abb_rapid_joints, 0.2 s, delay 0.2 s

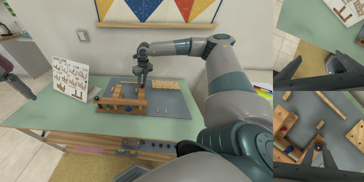R joints 107 54 -109 108 -82 82 -128, 575 -323 139, 0 0 -100, 0 -100 0, 29. L joints 107 49 -95 91 102 -98 43, 632 336 252, 0 0 -100, 0 -100 0, 128. Torso joints 653. Base. Head -28 43. Camera 126 -39 583, 64 -34 -69, -47 -88 0
T_ROB_R: MoveAbsJ [106.9,53.6,-108.7,107.6,-82.0,82.2,-128.0], vmax, fine, tool0;
T_ROB_R: g_MoveTo 28.7;
T_ROB_L: MoveAbsJ [107.4,48.6,-94.6,91.2,101.7,-98.2,43.1], vmax, fine, tool0;
T_ROB_L: g_MoveTo 128.0;
Set_torso [652.7];
Set_base [0.0,0.0,0.0];
Set_head [-28.0,43.3];

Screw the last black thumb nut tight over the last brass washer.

T_ROB_R: MoveAbsJ [108.6,53.4,-111.0,107.7,-81.3,81.0,-68.6], vmax, fine, tool0;
T_ROB_R: g_MoveTo 0.0;
